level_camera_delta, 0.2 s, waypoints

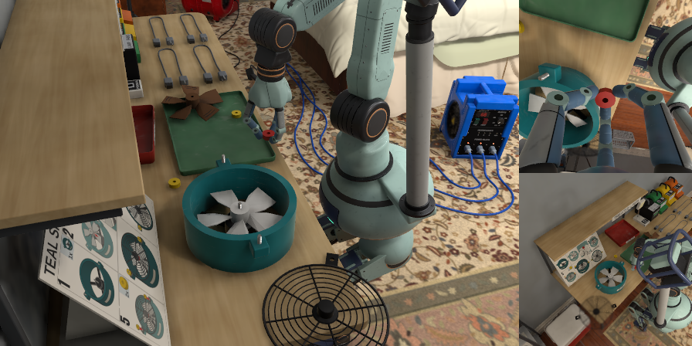R 28 619 929, -1 100 1, 100 1 0, 24, tips 0 -20 146, 18 10 146, -17 10 146. Base. Camera 772, 1 62 78, 100 -1 0

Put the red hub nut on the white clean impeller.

R479492446500469499485t500507498i492495496m508495496 B500500500
